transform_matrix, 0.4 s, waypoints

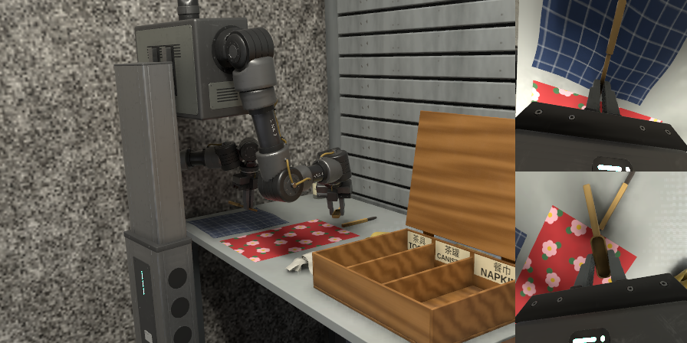R 477 -153 78, 33 24 -91, 58 -82 0, 25. L 311 123 82, 0 14 -99, 100 0 0, 6. Base. Camera -892 -1548 639, 59 78 -21, 79 -61 -6
right matrix: 0.747 0.577 0.330 0.477 0.525 -0.817 0.238 -0.153 0.407 -0.004 -0.914 0.078; gripper: 0.025
left matrix: 0.004 1.000 -0.003 0.311 0.991 -0.003 0.137 0.123 0.137 -0.004 -0.991 0.082; gripper: 0.006
base: 0.000 0.000 0.000

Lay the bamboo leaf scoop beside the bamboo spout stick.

right matrix: 0.749 0.573 0.333 0.476 0.521 -0.820 0.237 -0.154 0.408 -0.004 -0.913 0.079; gripper: 0.000
left matrix: 0.004 1.000 -0.001 0.310 0.991 -0.004 0.137 0.124 0.137 -0.002 -0.991 0.082; gripper: 0.000
base: -0.034 -0.003 0.203
